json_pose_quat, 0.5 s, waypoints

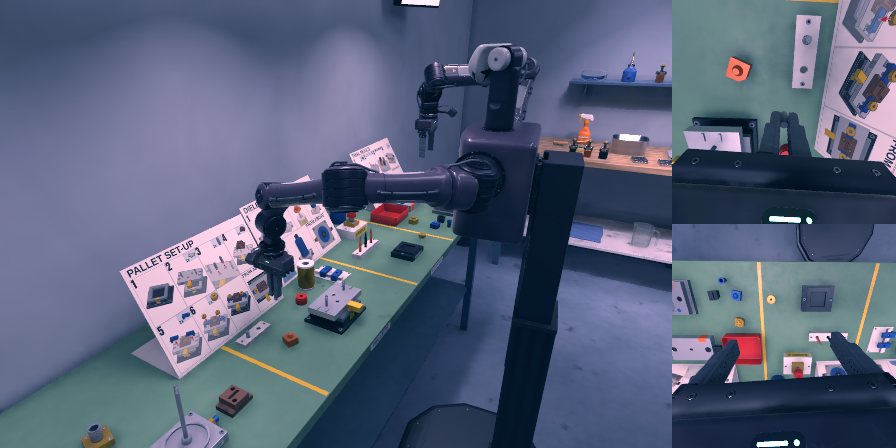R 333 -388 380, 0 0 -100, 0 100 0, 110. L 557 330 118, 1 0 -100, 99 -14 1, 8. Base. Camera -54 1191 766, 40 -83 -39, -90 -43 -2
{"right": {"position": [0.333, -0.388, 0.380], "rotation": [0.001, 0.000, -1.000, -0.001], "gripper": 0.110}, "left": {"position": [0.557, 0.330, 0.118], "rotation": [0.002, 0.756, 0.654, 0.006], "gripper": 0.008}, "base": [0.000, 0.000, 0.000]}

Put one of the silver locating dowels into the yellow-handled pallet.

{"right": {"position": [0.333, -0.388, 0.379]}, "left": {"position": [0.470, 0.230, 0.121], "rotation": [0.002, 0.757, 0.654, 0.002], "gripper": 0.000}}
